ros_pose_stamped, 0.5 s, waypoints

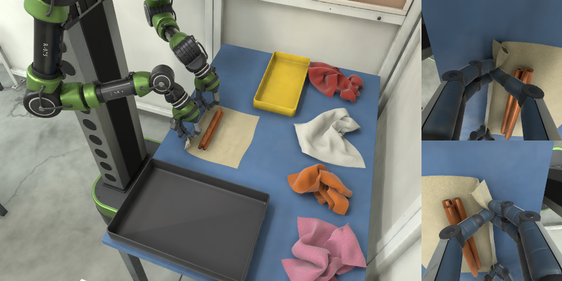R 316 -124 30, 0 0 -100, -100 0 0, 0, tips 0 -7 145, 12 3 147, -12 3 147. L 321 41 25, 0 0 -100, 100 0 0, 0, tips 0 6 145, 12 -4 147, -12 -5 147. Base. Camera 672 -813 892, -24 61 -75, 93 37 0
right_pose: {position: {x: 0.3163, y: -0.1240, z: 0.0295}, orientation: {x: 0.707, y: -0.707, z: -0.003, w: 0.000}}
right_gripper: {position: 0.0000}
right_thumb: {thumb_x: 0.0000, thumb_y: -0.0068, thumb_z: 0.1454}
right_index: {index_x: 0.0115, index_y: 0.0034, index_z: 0.1466}
right_middle: {middle_x: -0.0115, middle_y: 0.0032, middle_z: 0.1468}
left_pose: {position: {x: 0.3213, y: 0.0407, z: 0.0255}, orientation: {x: -0.708, y: -0.706, z: 0.002, w: 0.001}}
left_gripper: {position: 0.0000}
left_thumb: {thumb_x: 0.0000, thumb_y: 0.0063, thumb_z: 0.1452}
left_index: {index_x: 0.0115, index_y: -0.0044, index_z: 0.1466}
left_middle: {middle_x: -0.0115, middle_y: -0.0046, middle_z: 0.1466}
base: {forward: 0.0000, left: 0.0000, turn_left: 0.000}

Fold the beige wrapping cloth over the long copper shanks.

right_pose: {position: {x: 0.3323, y: -0.1242, z: 0.0461}, orientation: {x: 0.707, y: -0.707, z: -0.002, w: 0.000}}
right_thumb: {thumb_x: 0.0000, thumb_y: 0.0159, thumb_z: 0.1322}
right_index: {index_x: 0.0115, index_y: -0.0140, index_z: 0.1372}
right_middle: {middle_x: -0.0115, middle_y: -0.0151, middle_z: 0.1373}
left_pose: {position: {x: 0.3344, y: 0.0405, z: 0.0390}, orientation: {x: -0.708, y: -0.706, z: 0.002, w: 0.001}}
left_thumb: {thumb_x: 0.0000, thumb_y: -0.0165, thumb_z: 0.1327}
left_index: {index_x: 0.0115, index_y: 0.0126, index_z: 0.1377}
left_middle: {middle_x: -0.0115, middle_y: 0.0136, middle_z: 0.1377}
base: {forward: -0.0001, left: -0.0001, turn_left: 0.000}
